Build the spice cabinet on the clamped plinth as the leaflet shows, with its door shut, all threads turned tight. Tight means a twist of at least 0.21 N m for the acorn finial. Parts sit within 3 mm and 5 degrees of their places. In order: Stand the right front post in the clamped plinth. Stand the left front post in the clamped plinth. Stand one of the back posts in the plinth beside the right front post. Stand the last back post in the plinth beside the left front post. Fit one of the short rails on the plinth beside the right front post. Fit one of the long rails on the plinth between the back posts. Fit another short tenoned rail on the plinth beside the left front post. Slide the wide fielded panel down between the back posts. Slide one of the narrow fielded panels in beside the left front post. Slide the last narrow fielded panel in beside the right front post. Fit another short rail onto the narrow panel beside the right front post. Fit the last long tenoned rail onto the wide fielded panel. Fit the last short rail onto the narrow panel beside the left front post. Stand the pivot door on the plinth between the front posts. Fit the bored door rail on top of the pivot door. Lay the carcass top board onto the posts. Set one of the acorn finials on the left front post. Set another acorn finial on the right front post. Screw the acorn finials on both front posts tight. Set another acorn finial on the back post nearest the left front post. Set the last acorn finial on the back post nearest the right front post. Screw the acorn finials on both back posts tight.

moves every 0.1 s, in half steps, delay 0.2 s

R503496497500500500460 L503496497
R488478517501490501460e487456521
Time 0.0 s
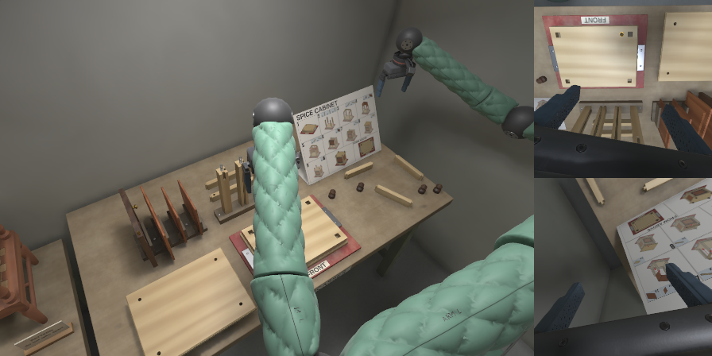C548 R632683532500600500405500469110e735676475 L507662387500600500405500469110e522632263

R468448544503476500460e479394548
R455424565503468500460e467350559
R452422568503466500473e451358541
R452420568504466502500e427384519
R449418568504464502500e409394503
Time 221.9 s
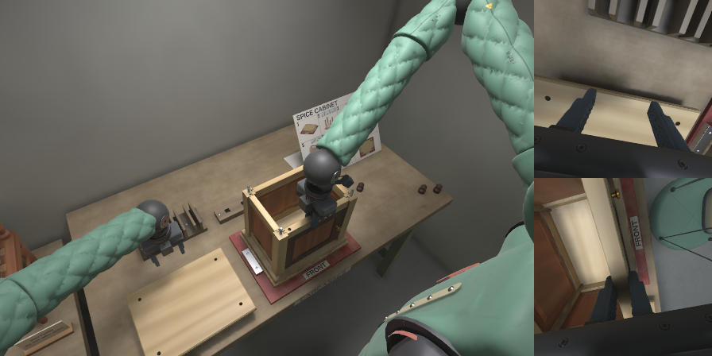C548 R536690377500600500553500415018e618563440 L430726368500600500585500553070e400612259

hold
R503476499
R503434499
R495408490502508501536e522452483
R477412472502524501500e489450477
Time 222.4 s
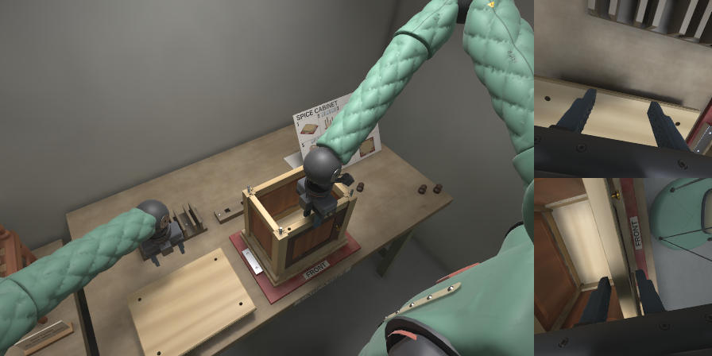C548 R536687377500600500553500415034e619562440 L430726368500600500585500553070e400612259

R455440451500534500500e445466475
R434472436500538500500e408482474
R425494428500538500500e387494470
R425500423497538501500e384498464
R429500425499538502500
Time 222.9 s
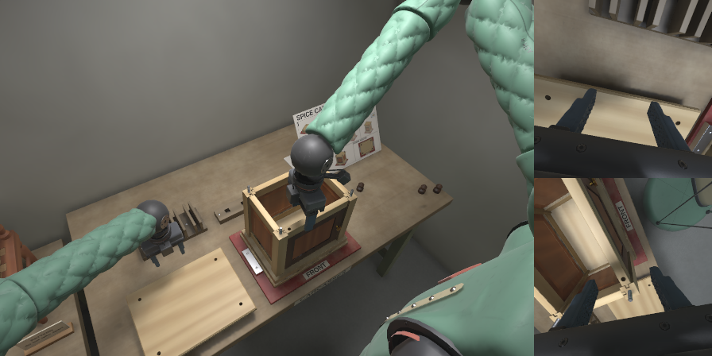C548 R522671364500600501526501403070e605549431 L430727368500600500585500553070e400612259

R430502424499540502500
R430510424499540502500e390514453
R430520426500540500500e390514446
R428530425500542500500e389522444
R431542429501544503500e392532443
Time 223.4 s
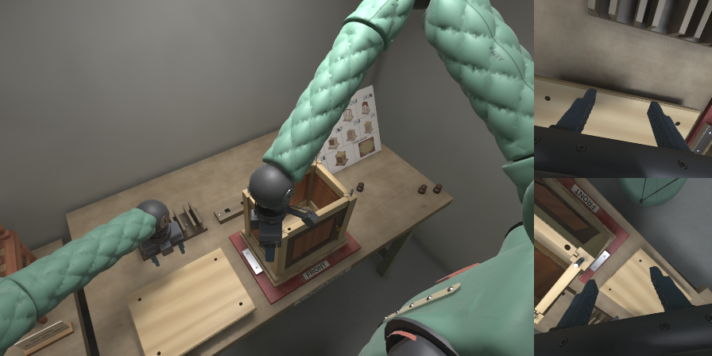C548 R502674344501600501489501401070e576548417 L430726368500600500585500553070e400612260

R435554434501544503500e397540446
R441562440499542502500e403548447
R448568447499540502500e412554448
R453576450499540502500e420576462
R456580449499538502500e432626496
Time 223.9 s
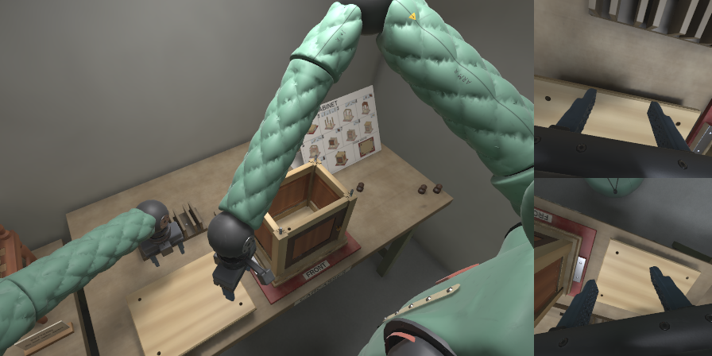C548 R485690327501600501452501412070e549555401 L430726368500600500585500553070e400612260

R455582451500540500500e448668524
R456584454502540501500e452666513
R455586456501538503500
R461582457501534503500e453608469
R472582466502526501500e472616485
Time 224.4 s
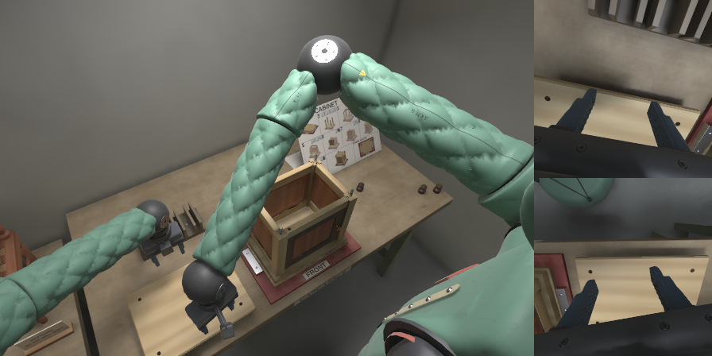C548 R473710316501600500426501433070e537584401 L430727368500600500585500553070e400612260

R485566479500516500500e481596488
R495532492499508502500e493548496
R500506500e498518499
Re498514499
hold
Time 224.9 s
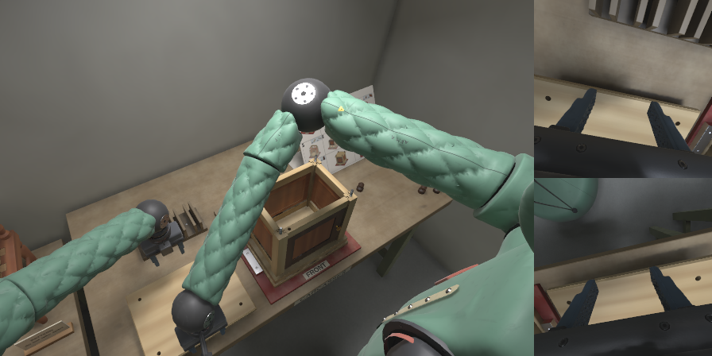C548 R467727309501600500415501447070e530605396 L430727368500600500585500553070e400612260

hold
hold
hold
R503496499
hold
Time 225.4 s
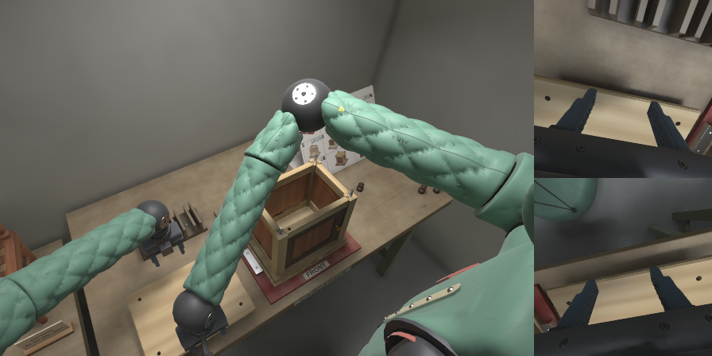C548 R467726309500600500415501447070e530605396 L430726368500600500585500553070e400611260

hold
R502526501e507566511 L503526499e499506509
R500556500e518622520 L500556500e501534529
R500574500e523646519 L501572503
R498566503e528636512 L503566499
R500558504e530620509 L505556491
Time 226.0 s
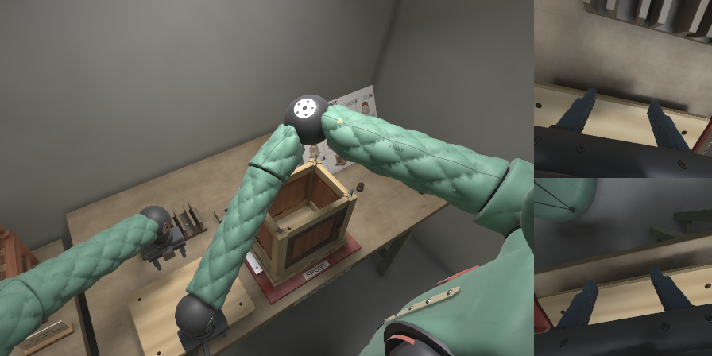C548 R466736310501600500415501447070e533623400 L430736368500600500585500553070e401616264

R499542506e527596505 L507540488
R500520504e516554501 L508518491
hold
L503496499
hold
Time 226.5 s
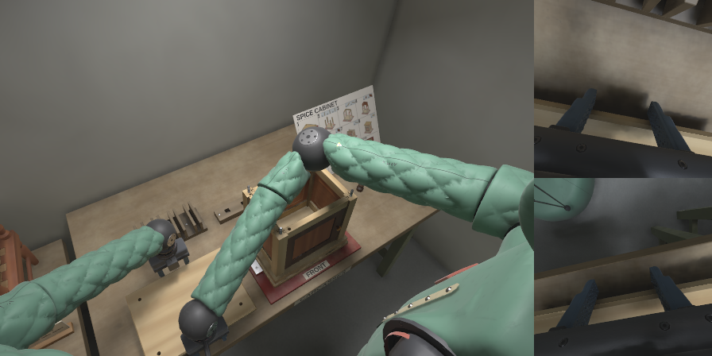C548 R466746311501600500415501447070e538642401 L431746367500600500585500553070e401620266

hold
hold
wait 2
R500498504 L506496494
R496498510 L509496489
R495496511 L510496487
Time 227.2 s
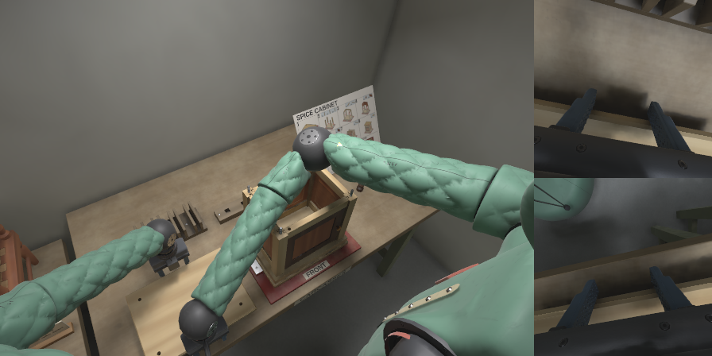C548 R466746311500600500415500447070e538642401 L431746367500600500585500553070e401620266

R493496515 L512498484
L512498484
R493492515 L512494484
R495472516 L513476487
R497446517 L515450488
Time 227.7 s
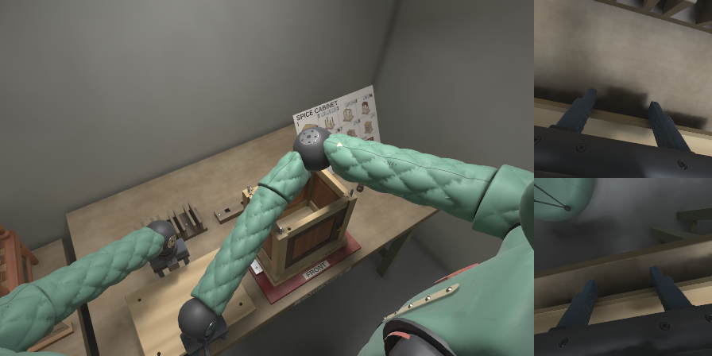C548 R465746311501600499415500447070e539643402 L431746366499600502585500553070e401620265

R500418519 L519420493
R504396521 L522400495
R507388523 L525392497
R507386523 L525390497
R504386524 L523390498
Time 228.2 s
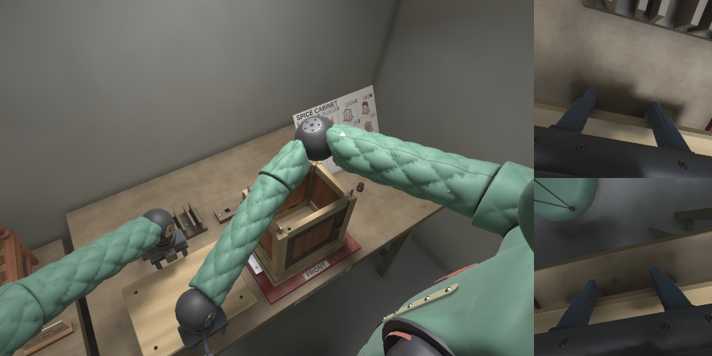C548 R467731312501600500415501447070e540635406 L432731367499600501585500553070e400614260

R505386522 L524390496
R505386522 L523388498
R507386523 L524390499
R512388526 L531392500
R519390530 L538394507
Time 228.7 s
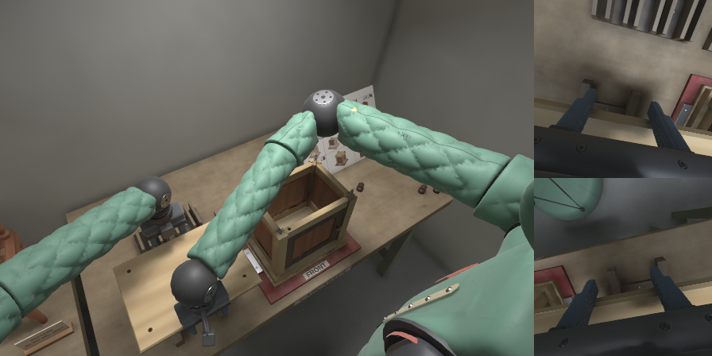C548 R470703314501600500415501447070e544620412 L435702369499600501585500553070e400605255

R533398542 L551404517
R547410553 L567414529
R563430565 L581432543
R575450569 L592452549
R580472573 L597474553
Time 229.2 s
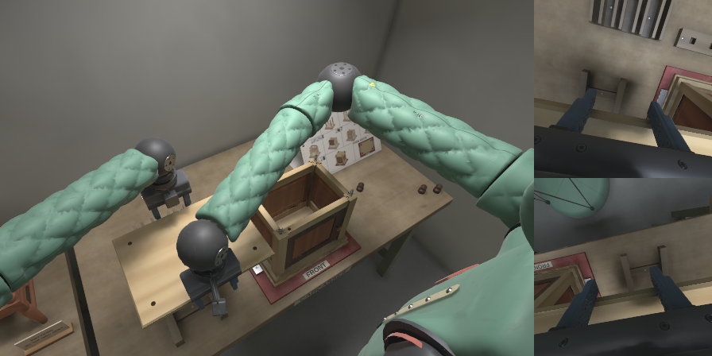C548 R478677321501600500415501447070e553606421 L443677376499600501585501553070e401597260

R581486574 L599488554
R583494575 L601496553
R584496573 L600498552
R582496572 L600498552
R584496573 L600500555
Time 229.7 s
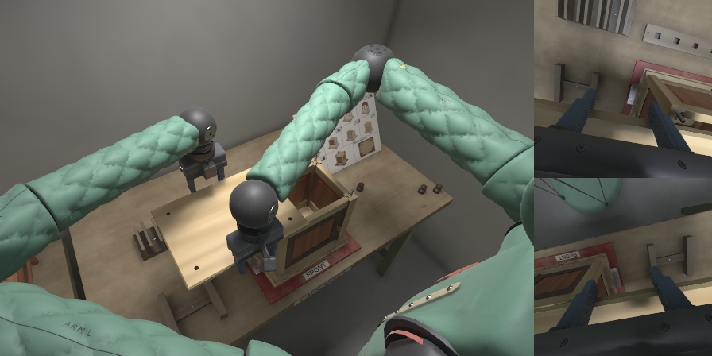C548 R501671337501600500416501446070e577604436 L466671392499600501584501554070e405594284

R584498573 L600500555
R584498573 L598498554
R584496573 L600498555
R586496574 L602498556
R583498572 L600498555
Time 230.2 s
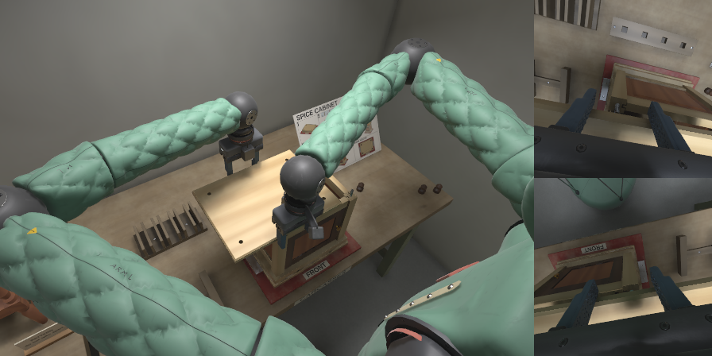C548 R524672354501600499416501446070e606605447 L489672409499600501584501554070e414596310

R578502567 L594504549
R552516549 L568520530
R523530528 L539532510
R500522514 L516524493
hold
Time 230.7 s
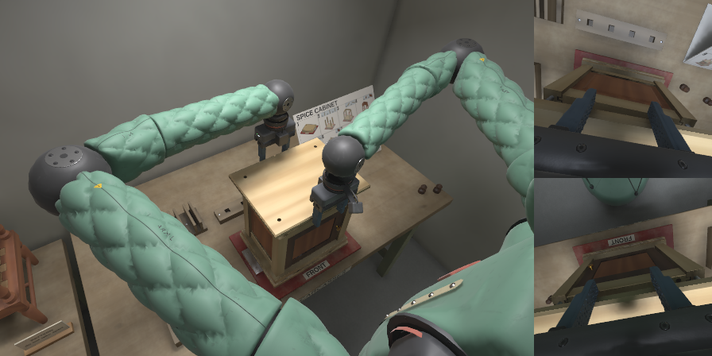C548 R546676370501600499416500446070e640609451 L511675425499600501584501554070e427600333

R491496506
hold
R495494509
L512496488
hold
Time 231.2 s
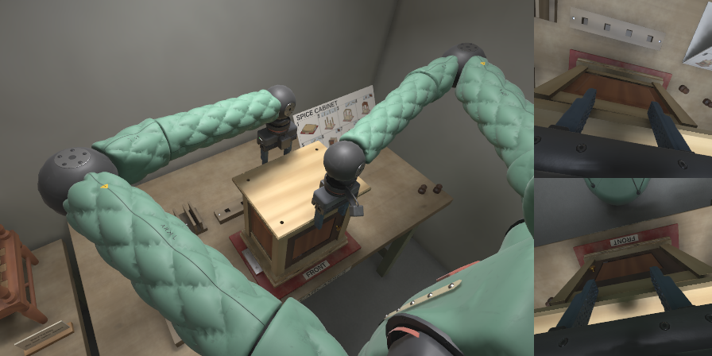C548 R547678371501600499416501446070e641610451 L512678426499600501584500554070e428601334

hold
hold
R490494508 L508498486
R490496508 L508500486498502496500
R490496508502502501500 L508500486
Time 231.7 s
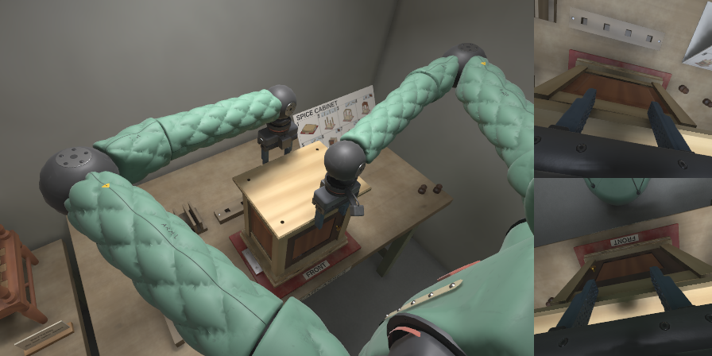C548 R547678371501600499416501446070e641610451 L512678426499600501584500554070e428601334

R490496508 L508500486
R489496507503502499500 L510500487498504496500
R491494506
R491496506502502501500 L508498486499502497500
R491500506 L508502486
